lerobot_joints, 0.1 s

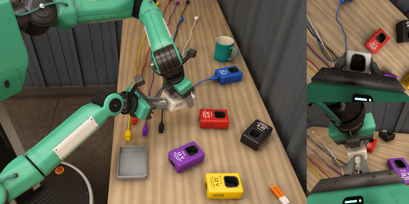R joints 58 -14 -82 83 -145 40 24, 453 415 128, 22 86 -45, 97 -24 0, 18. L joints 40 77 -46 118 -122 98 111, 477 508 104, 9 37 -93, 97 -25 0, 65. Torso joints 653. Camera 928 -131 795, -50 54 -68, 73 68 0
{"right_j1.pos": 57.8, "right_j2.pos": -13.9, "right_j3.pos": -82.2, "right_j4.pos": 82.6, "right_j5.pos": -145.5, "right_j6.pos": 39.8, "right_j7.pos": 24.1, "right_grip.pos": 17, "left_j1.pos": 40.0, "left_j2.pos": 77.1, "left_j3.pos": -46.1, "left_j4.pos": 118.4, "left_j5.pos": -122.1, "left_j6.pos": 98.4, "left_j7.pos": 111.4, "left_grip.pos": 59, "t1.pos": 652.9}

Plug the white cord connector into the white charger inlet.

{"right_j1.pos": 57.6, "right_j2.pos": -14.8, "right_j3.pos": -82.2, "right_j4.pos": 81.2, "right_j5.pos": -145.9, "right_j6.pos": 39.1, "right_j7.pos": 24.1, "right_grip.pos": 0, "left_j1.pos": 40.3, "left_j2.pos": 76.7, "left_j3.pos": -45.9, "left_j4.pos": 119.3, "left_j5.pos": -121.1, "left_j6.pos": 99.0, "left_j7.pos": 111.9, "left_grip.pos": 50, "t1.pos": 653.0}
